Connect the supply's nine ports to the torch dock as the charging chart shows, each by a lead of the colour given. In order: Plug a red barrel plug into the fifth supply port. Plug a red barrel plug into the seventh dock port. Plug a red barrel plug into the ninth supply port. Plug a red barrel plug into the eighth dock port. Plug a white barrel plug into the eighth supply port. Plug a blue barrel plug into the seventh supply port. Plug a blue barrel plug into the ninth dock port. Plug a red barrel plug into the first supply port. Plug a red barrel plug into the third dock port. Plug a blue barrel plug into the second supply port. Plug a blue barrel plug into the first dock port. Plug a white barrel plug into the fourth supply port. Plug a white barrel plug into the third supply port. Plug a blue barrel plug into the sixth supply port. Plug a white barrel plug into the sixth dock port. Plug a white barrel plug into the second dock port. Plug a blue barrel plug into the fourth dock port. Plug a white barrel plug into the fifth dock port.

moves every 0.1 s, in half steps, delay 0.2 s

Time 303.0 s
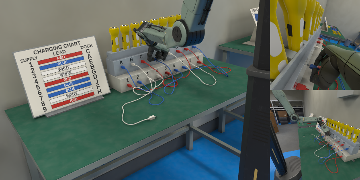C524 R521621622479592533585500553001t523541629i525568631m508554576r487552567e547558507

R497498503
R496500506
R496500506
R496500506
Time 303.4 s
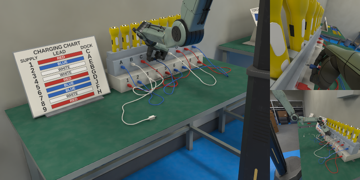C524 R520620622479592533585500553001t523541629i525568631m508554576r487552567e546558507

hold
R496498506
hold
hold
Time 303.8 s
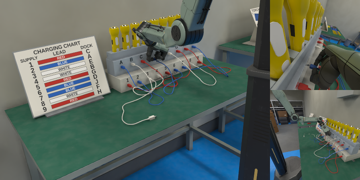C524 R520621623479592533585500553000t522541629i525568631m508554576r487552567e546557508

R498498501
R503498495
R504502494
R506504498
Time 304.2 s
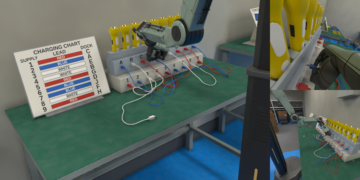C524 R520621623479592533585500553000t522541629i525568631m508554576r487552567e546558508

R503502501
R499502503
R497500503
R496500506
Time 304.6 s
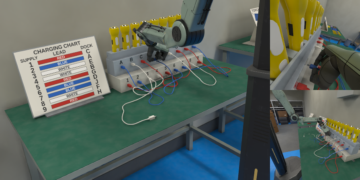C524 R521621622479592533585500553001t523541629i525568631m508554576r487552567e546558507

R496500506
R496498506
hold
hold
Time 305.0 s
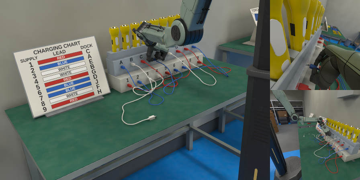C524 R520621623479592533585500553000t523541629i525568631m508554576r487552567e546557508

hold
R492498509499508498500
R487496513499516498500
R485494513
